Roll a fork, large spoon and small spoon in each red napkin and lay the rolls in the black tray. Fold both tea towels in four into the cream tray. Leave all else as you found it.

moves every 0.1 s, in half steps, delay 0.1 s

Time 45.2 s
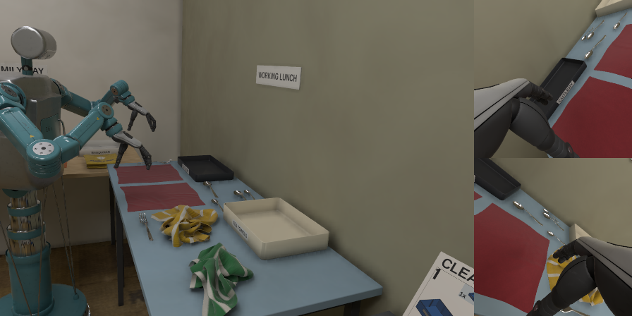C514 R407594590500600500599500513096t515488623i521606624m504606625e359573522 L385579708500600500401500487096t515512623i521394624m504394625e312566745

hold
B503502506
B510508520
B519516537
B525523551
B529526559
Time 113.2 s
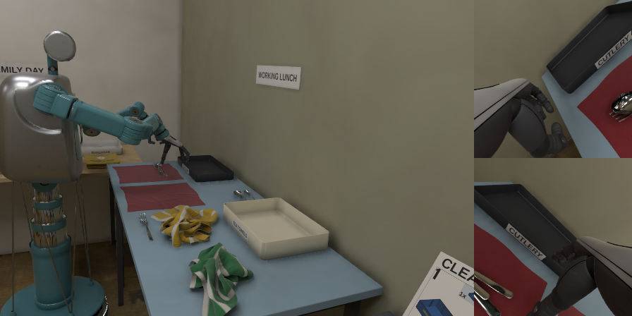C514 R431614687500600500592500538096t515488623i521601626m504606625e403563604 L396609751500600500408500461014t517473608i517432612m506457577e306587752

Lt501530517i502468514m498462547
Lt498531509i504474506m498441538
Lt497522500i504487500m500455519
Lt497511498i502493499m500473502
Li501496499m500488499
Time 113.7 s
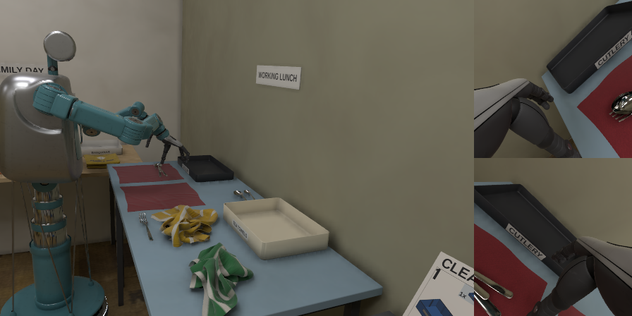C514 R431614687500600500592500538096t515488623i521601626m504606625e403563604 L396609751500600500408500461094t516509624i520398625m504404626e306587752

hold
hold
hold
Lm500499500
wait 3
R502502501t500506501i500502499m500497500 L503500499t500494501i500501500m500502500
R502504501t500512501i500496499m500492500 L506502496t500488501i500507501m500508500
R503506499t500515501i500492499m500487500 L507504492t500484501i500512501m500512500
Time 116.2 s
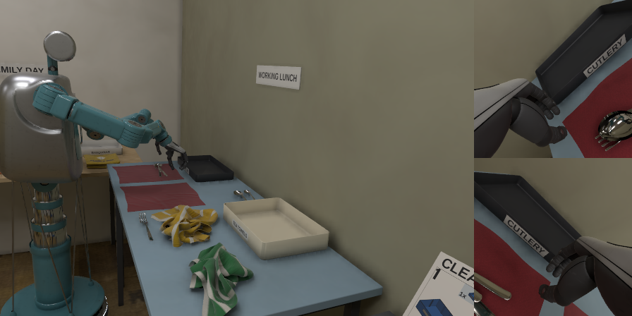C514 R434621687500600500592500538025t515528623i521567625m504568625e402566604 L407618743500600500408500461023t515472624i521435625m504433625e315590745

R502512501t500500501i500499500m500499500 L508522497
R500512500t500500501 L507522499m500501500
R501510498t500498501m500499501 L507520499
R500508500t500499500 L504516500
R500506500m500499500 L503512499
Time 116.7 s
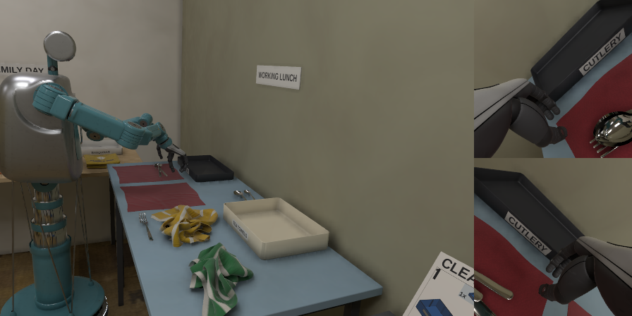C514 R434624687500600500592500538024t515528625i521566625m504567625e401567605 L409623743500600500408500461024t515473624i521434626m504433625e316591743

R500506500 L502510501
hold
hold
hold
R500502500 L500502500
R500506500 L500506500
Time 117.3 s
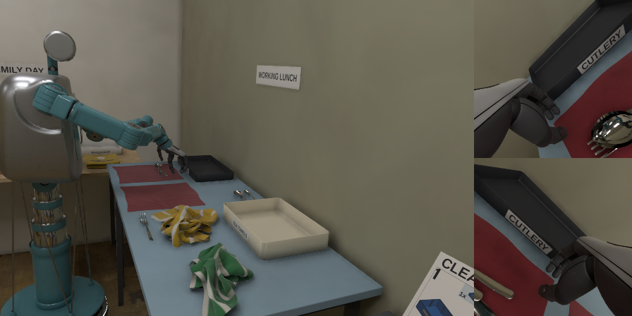C514 R435625687500600500592500538024t515527624i521566625m504566625e401568605 L410625743500600500408500461024t515473624i521434626m504433625e316591742

R500510500 L500512500
R499514502 L500514500
R499516502 L500516500
R500516500 L500514500
R501512498 L500512500
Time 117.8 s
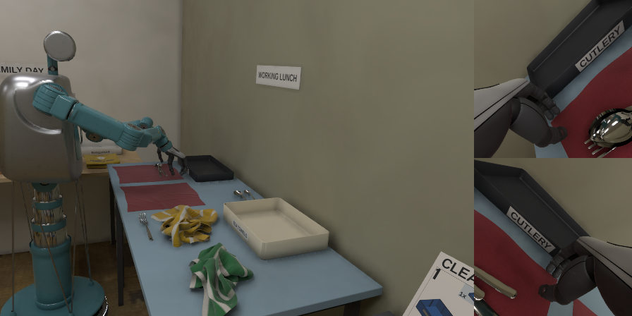C514 R435628687500600500592500538024t515527624i521566625m504566625e400569605 L410628743500600500408500461024t515473624i521434626m504433625e316592741

R500508500 L500508500
R500504500
L500502500
hold
hold
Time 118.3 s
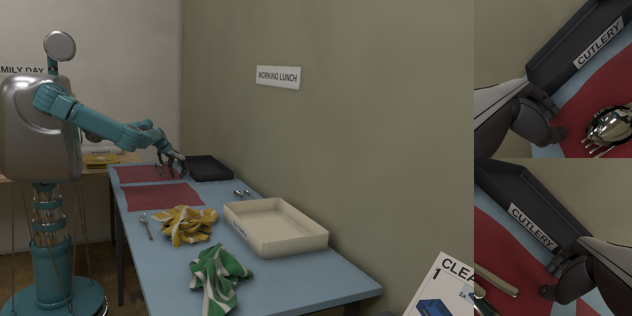C514 R435630687500600500592500538024t515527624i521566625m504566625e399570605 L410630743500600500408500461024t515473624i521434626m504433625e315593741

hold
R500502500
R500504500 L500504500
R500506500 L500506500
R500506500 L500508500
R500506500 L500506500
R500508500 L498508499
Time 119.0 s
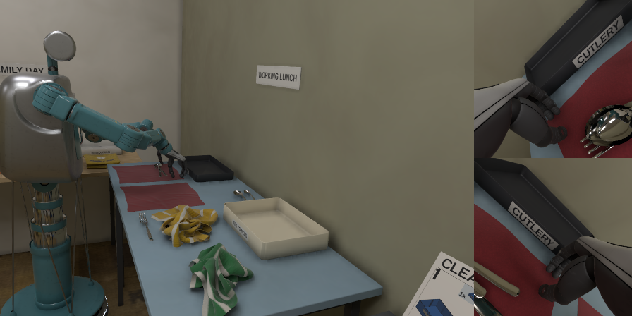C514 R435631687500600500592500538024t515527624i521566625m504566625e399570606 L410631743500600500408500461024t515473624i521434626m504433625e315593741

hold
Li501499499
L500508500
Ri500501501
Rt501500500
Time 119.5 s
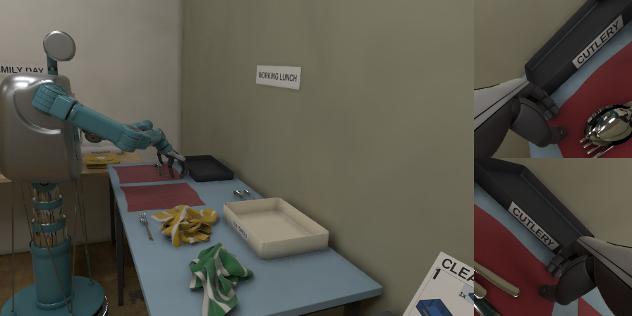C514 R435631687500600500592500538024t515527624i521566625m504566625e399571606 L410631742500600500408500461024t515473624i521434625m504434625e315593741

Lt501498500
Lt501494499i499502500m500502500
R498508499t500503500i500497500m500498500 Lt501491498i499504499
Rt500505500i500495500m500496500 Lt502484496i499509498m500505499
Ri500495500m500496500 Lt502479492i499514496m500507497
Rt500505500i500495500m500495500 L497506501t502482493i500512496m500507497
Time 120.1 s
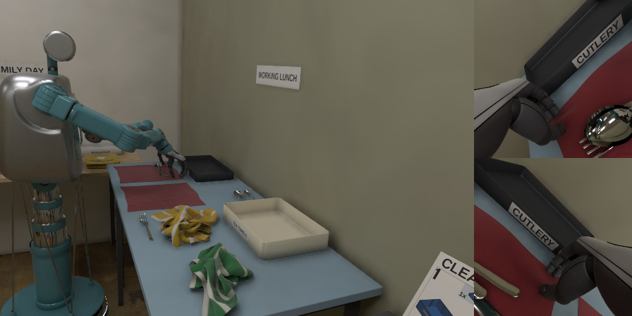C514 R435631687500600501592500538018t515530624i521562625m504564625e399571606 L410631742500600500408500461007t516461621i521440623m504438624e315593741

R499506497t500504500i500495500m500495500 Li500509497m500506498
Rt500504500i500495500m500495500 L500504500m500504500
Rt500505500i500495500m500495500 L500506500t501492497
Rt500505500i500495500m500495500 Lt501491497i499509497m500502500
Rt500505500i500495500m500495500 L500508500t501490497m500503500
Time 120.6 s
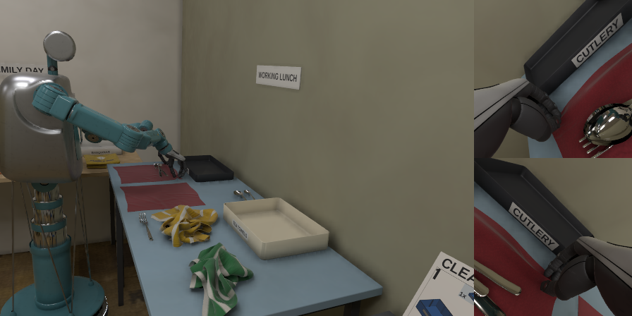C514 R434631687500600500592500538005t515536625i521555626m504556625e399571606 L410631743500600500408500461000t516453619i521444622m504445622e315593741

Rt500505500i500494500m500495500 Li500510497
Rt500505500i500494499m500495500 Lt502489495i500511496m500503499
Rt500507500m500495500 Lt502488495m500503499
Rt500504499i500496499m500499500 Li499511496m500503499
Rt501514495i499490496m500497498 L498508499
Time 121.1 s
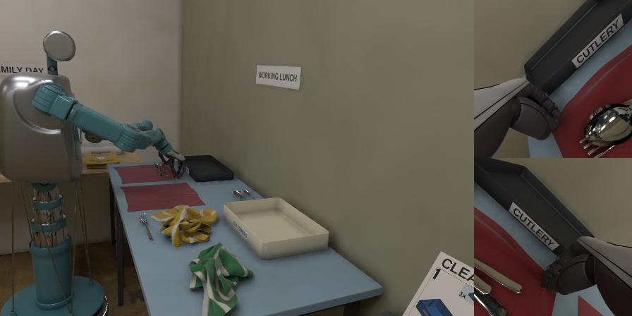C514 R434630687500600500592500538000t515539626i521551626m504550626e399571606 L410631743500600500408500461000t516453620i521445623m504447622e315593741

Rt502524490i498483493m501493496 Lt502487494i499512496m501503499
Rt503530486i497480490m501491495 L500508500
hold
Lt502487494i499512495m500503500
hold
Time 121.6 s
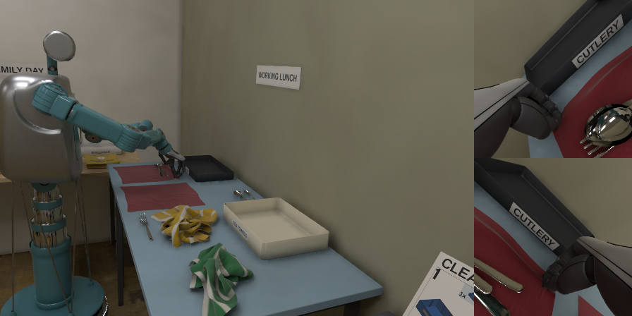C514 R434631687500600500592500538000t515540625i521549625m505549625e399571606 L410631742500600500408500461000t516453620i521446624m505449622e315593741

Lt502486494i499513495
Lm500502499
R503508499 L497508501m500502499
Lt503485493i499513494
L500508500i499514494
Lm500503499
R503506499 L499508502
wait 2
R501504498 L497506501
R501502498 L497504501
R499500497 L497500501t503485493
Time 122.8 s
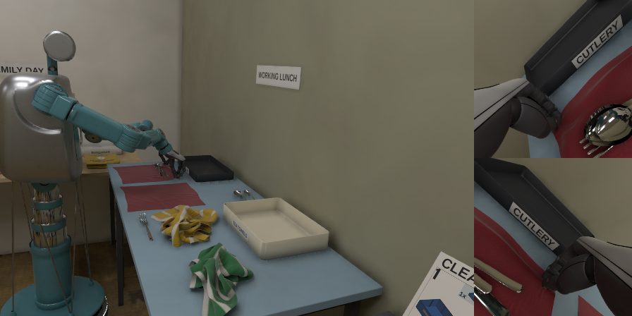C514 R434631687500600500592500538000t515540625i521549625m505549625e399571606 L410631742500600500408500461000t515452621i520445624m504451622e315593741

R497496497 L496496500
R496490498 L494492500
R496486498 L494488498t503485493
R494486498 L494486498i500515493
R494488498 L496486498
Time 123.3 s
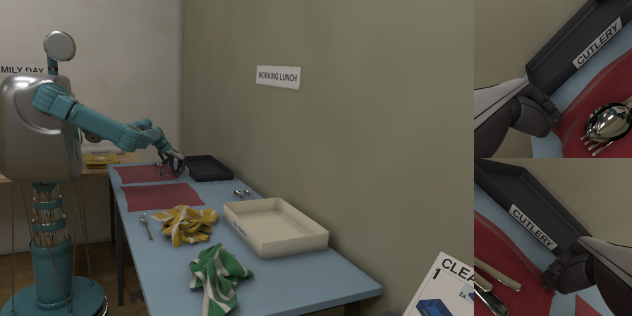C514 R433628686500600500592500538000t515540625i521549625m505549625e400570604 L408629742500600500408500461000t515451621i520445625m504451622e314593741

R494488498 L496486498
R496490498 L496488498
R498494499 L498492499
R498496499 L498496499
L500498500
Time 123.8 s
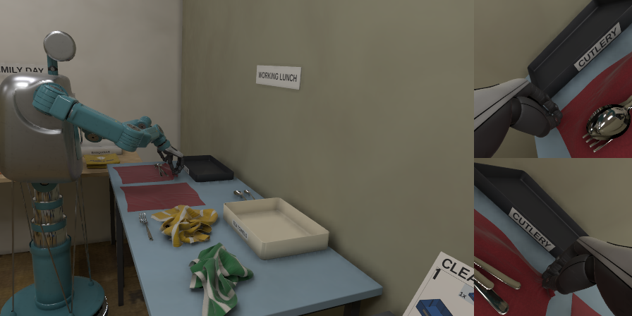C514 R432626686500600500592500538000t515540625i521549625m505549625e400569604 L407626742500600500408500461000t515451620i522445625m504451622e314593742

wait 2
R500500500
Lt502487494i498514494
Lt501500499i499504498m500493502
Lt500520503i500489501m499481503
Lt499530503i501481501m499476503
Lt499527503i500482501m500480502
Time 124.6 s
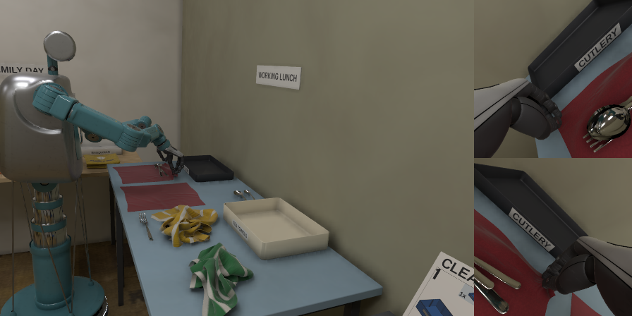C514 R432626686500600500592500538000t515540625i521549625m505549625e400569603 L407626742500600500408500461005t515460622i521440625m504440625e314593742

hold
hold
Lm500499500
hold
Li500501500
L500502500
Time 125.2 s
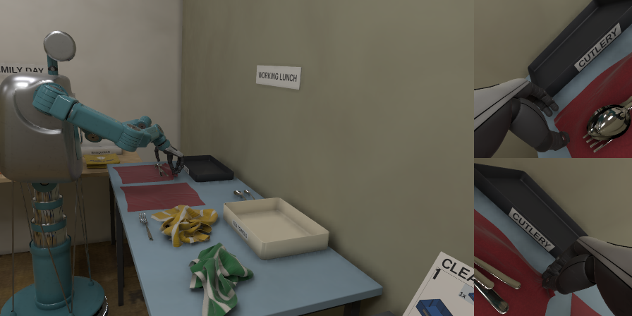C514 R432626686500600500592500538000t515540625i521549625m505549625e400569603 L407626742500600500408500461041t514481624i521425626m504425626e314593742

hold
L497504501
L497506501
L497506501
L498504499
L498504499
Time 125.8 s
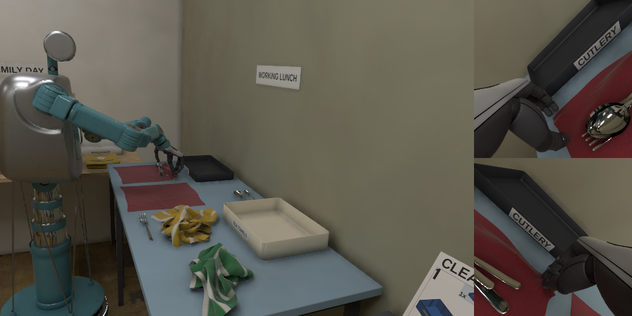C514 R432626686500600500592500538000t515540625i521549625m505549625e400569604 L407627742500600500408500461041t514482624i521426626m504425626e313593742

L498504499
L497504501
hold
L500502500
hold
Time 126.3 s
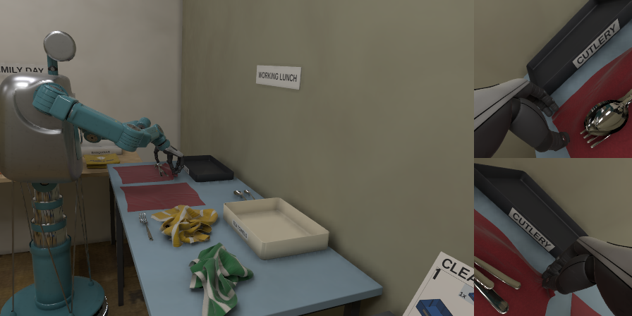C514 R432626686500600500592500538000t515540625i521549625m505549625e400569604 L407628742500600500408500461041t514482624i521426626m504425626e313593742

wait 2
L500502500
L500506500
L500508500
L500508500
hold
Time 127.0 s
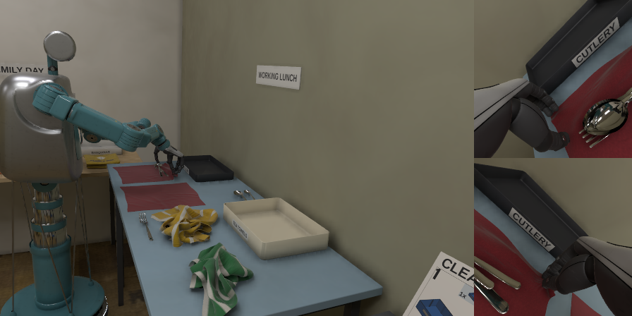C514 R432626686500600500592500538000t515540625i521549625m505549625e400569604 L407629742500600500408500461041t514482624i521426626m504425626e313593742

hold
hold
L500502500
L500504500
L500506500
L500506500
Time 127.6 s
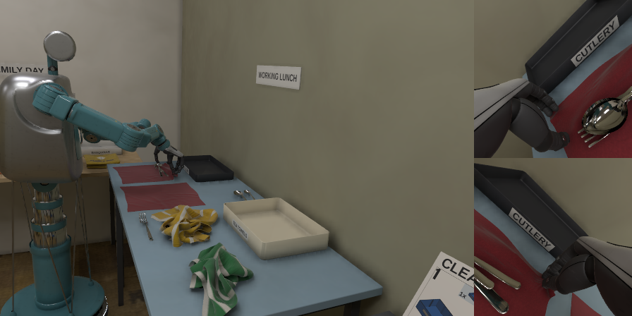C514 R432626686500600500592500538000t515540625i521549625m505549625e400569604 L407630742500600500408500461041t514482624i521426626m504425626e313594741

L500506500
L500508500
Li500499500
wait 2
Lt501496501i500505500m500505500
hold
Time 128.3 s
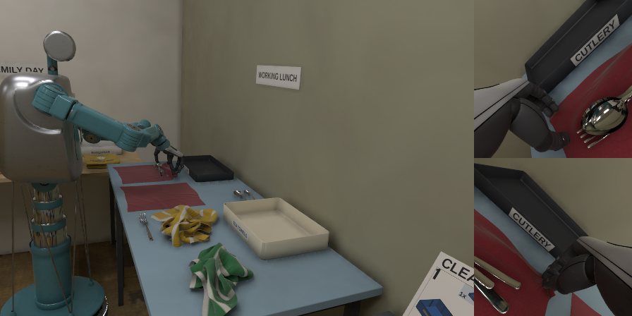C514 R432626686500600500592500538000t515540625i521549625m505549625e400569603 L407631742500600500408500461040t514482624i521427625m504426625e312594741

Lt501495500i500505500m500505500
Lt500494500i500505500m500505500
Li500505500m500505500
Lt500495500i500505500m500505500
Lt500495500i500505500m500505500
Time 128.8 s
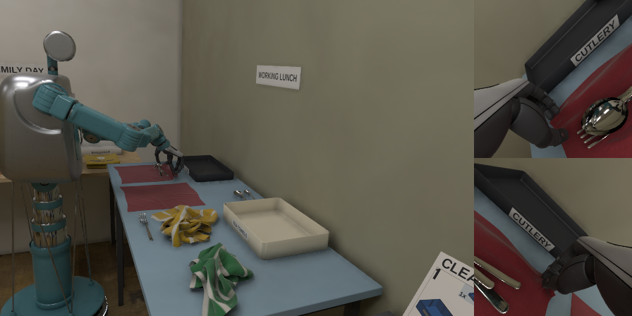C514 R432626686500600500592500538000t515540625i521549625m505549625e400569603 L407631742500600500408500461027t515476625i521433625m504434625e313594741

Lt500494500i500505500m500505500
Lt500494500i500505500m500505500
L498506499t500494500i500505500m500505500
Lt500493499i500506500m500505500
Lt500493499i500506500m500505500
